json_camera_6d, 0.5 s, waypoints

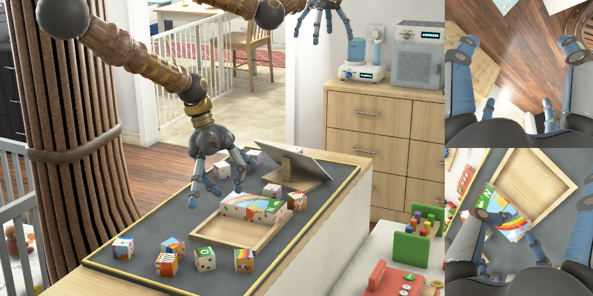R 13 109 1628, 32 93 15, -76 17 62, 47, tips 0 -33 179, 146 0 158, 0 33 179, -146 0 157. L 403 -453 2465, 4 93 37, -39 36 -85, 195, tips 0 110 179, 110 0 179, 0 -110 179, -110 0 179. Base. Camera 801, -4 -93 -37
{"right": {"position": [0.013, 0.109, 1.628], "rotation": [-0.558, 0.317, -0.767, -0.764, 0.165, 0.624], "gripper": 0.047, "thumb": [0.000, -0.033, 0.179], "index": [0.146, 0.000, 0.158], "middle": [0.000, 0.033, 0.179], "ring": [-0.146, 0.000, 0.157]}, "left": {"position": [0.403, -0.453, 2.465], "rotation": [0.920, 0.115, -0.375, -0.391, 0.357, -0.848], "gripper": 0.195, "thumb": [0.000, 0.110, 0.179], "index": [0.110, 0.000, 0.179], "middle": [0.000, -0.110, 0.179], "ring": [-0.110, 0.000, 0.179]}, "base": [0.000, 0.000, 0.000]}

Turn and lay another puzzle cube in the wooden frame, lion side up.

{"right": {"position": [-0.005, 0.140, 1.546], "rotation": [-0.987, 0.087, -0.134, -0.145, -0.143, 0.979], "gripper": 0.047, "thumb": [0.000, -0.034, 0.179], "index": [0.145, 0.000, 0.158], "middle": [0.000, 0.034, 0.179], "ring": [-0.145, 0.000, 0.158]}, "left": {"position": [0.403, -0.453, 2.465], "rotation": [0.920, 0.116, -0.375, -0.391, 0.357, -0.849], "gripper": 0.195, "thumb": [0.000, 0.110, 0.179], "index": [0.110, 0.000, 0.179], "middle": [0.000, -0.110, 0.179], "ring": [-0.110, 0.000, 0.179]}, "base": [0.000, 0.000, 0.000]}
